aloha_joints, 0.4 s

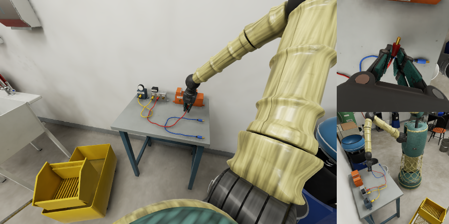R joints 165 45 -21 115 -66 -34 81, 575 -619 84, 16 -11 -98, -89 -44 -10, 15. Torso joints 618. Base. Head -40 39. Camera 115 -56 628, 60 -50 -63, -64 -77 0
[2.874, 0.789, -0.374, 2.013, -1.158, -0.598, 1.407, 0.13, 0.618, 0.000, 0.000, 0.000, -0.697, 0.681]

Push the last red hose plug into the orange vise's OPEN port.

[2.784, 0.958, -0.242, 1.765, -0.944, -0.920, 0.949, 0.00, 0.619, 0.000, 0.000, 0.000, -0.697, 0.681]
